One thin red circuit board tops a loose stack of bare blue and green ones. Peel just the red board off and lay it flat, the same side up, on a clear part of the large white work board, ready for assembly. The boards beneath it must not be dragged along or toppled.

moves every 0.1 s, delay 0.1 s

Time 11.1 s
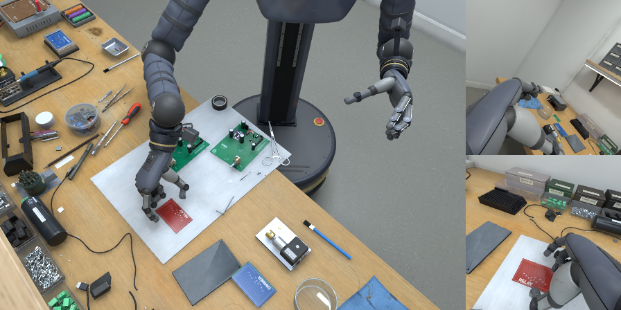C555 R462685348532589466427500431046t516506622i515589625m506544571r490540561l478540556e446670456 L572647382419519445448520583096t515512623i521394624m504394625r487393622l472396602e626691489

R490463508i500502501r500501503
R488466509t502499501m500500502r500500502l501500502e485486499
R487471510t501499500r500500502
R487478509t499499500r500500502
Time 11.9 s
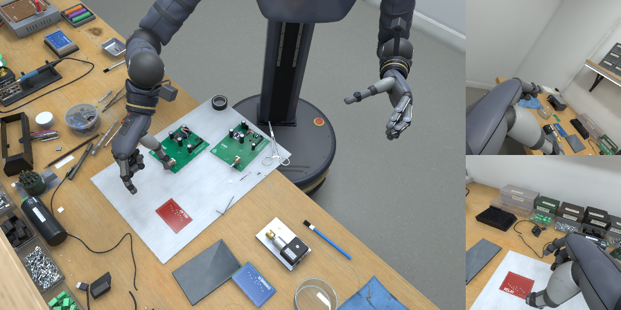C555 R454667354532589466427500431049t515503625i515591626m506543574r490540566l478539559e438663456 L572647382419519445448520583096t515512623i521394624m504394625r487393622l472396602e626690489

hold
hold
hold
hold
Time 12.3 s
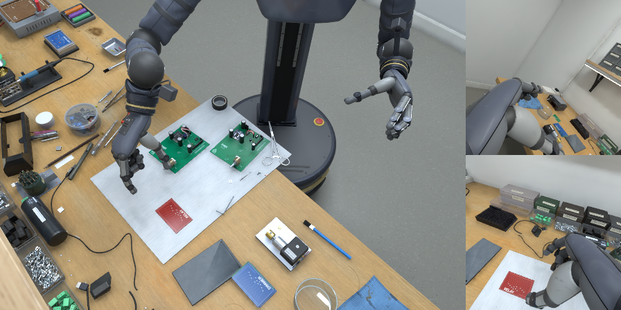C555 R454666354532589466427500431049t515503625i515591626m506543574r490540566l479539560e438663456 L572647382419519445448520583096t515512623i521394624m504394625r487393622l472396602e626690489

hold
hold
hold
hold
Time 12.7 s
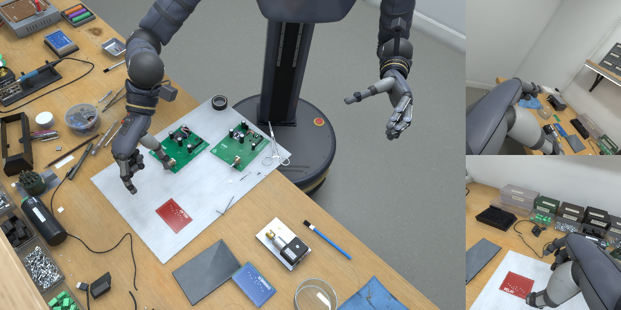C555 R454666354532589466427500431049t515503625i515591626m506543574r490540566l479539560e438663456 L572647382419519445448520583096t515512623i521394624m504394625r487393622l472396602e626690489

done
